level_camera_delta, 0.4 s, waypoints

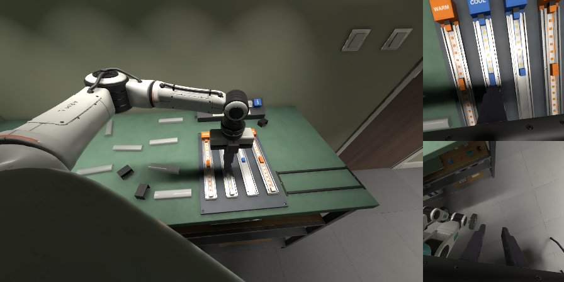R 441 349 -115, 0 100 1, 91 0 -43, 38. L 59 466 325, -1 100 -1, 100 1 7, 0. Base. Head 30 46. Camera 501, 0 72 70, 100 0 0

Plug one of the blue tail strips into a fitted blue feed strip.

R500500503499500500500 L499492498502498499500 B501501500
